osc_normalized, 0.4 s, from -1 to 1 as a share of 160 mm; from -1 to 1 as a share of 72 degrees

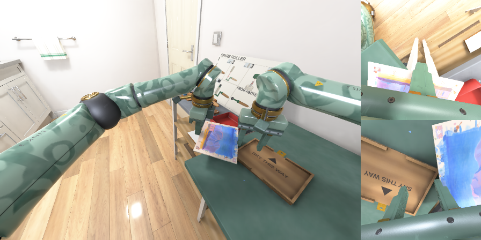R 593 -131 65, 0 -1 -100, 12 99 -1, 50. L 618 47 64, 2 1 -100, 99 -11 1, 0. Base. Camera 259 22 369, 79 21 -58, 26 -97 0

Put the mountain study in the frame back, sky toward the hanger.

[0.000, 0.000, 0.000, 0.000, 0.000, 0.000, 0.06, 0.000, 0.000, 0.000, 0.000, 0.000, 0.000, 1.00, 0.004, -0.009, 0.009]
